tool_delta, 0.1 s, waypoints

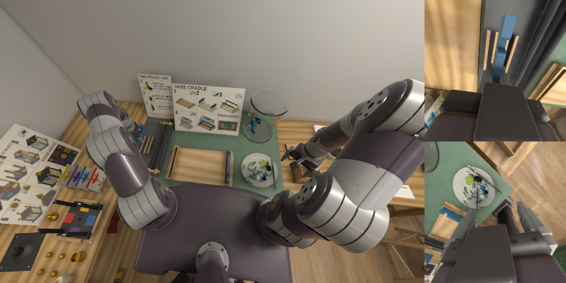R 353 643 247, 0 100 0, 70 0 -71, 94. L -431 802 471, 0 100 0, 99 0 -11, 16. Base. Head 6 60. Camera 895, 0 87 50, 100 0 0

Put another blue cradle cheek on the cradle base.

R500500500500500499500 L491521494500500499484 B500501500 E500500
